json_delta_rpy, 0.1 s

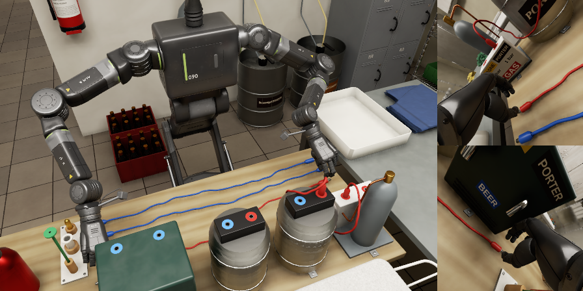R 529 -485 74, 19 -21 -96, 97 16 16, 29, tips 15 25 125, 23 69 125, 6 69 125, -10 40 67, -21 39 60. L 443 335 75, 14 24 -96, -99 -1 -15, 30, tips 15 -24 124, 24 -69 125, 6 -69 125, -10 -40 66, -22 -39 60. Base. Camera 1150 -304 1002, -71 23 -67, 34 94 -3

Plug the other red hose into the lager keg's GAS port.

{"right": {"position": {"x": 2.6, "y": 0.7, "z": -7.0}, "rotation": {"roll": 0.0, "pitch": 0.0, "yaw": -0.5}}, "left": {"position": {"x": 0.1, "y": 0.4, "z": -7.3}, "rotation": {"roll": 0.0, "pitch": 0.0, "yaw": 0.3}}}
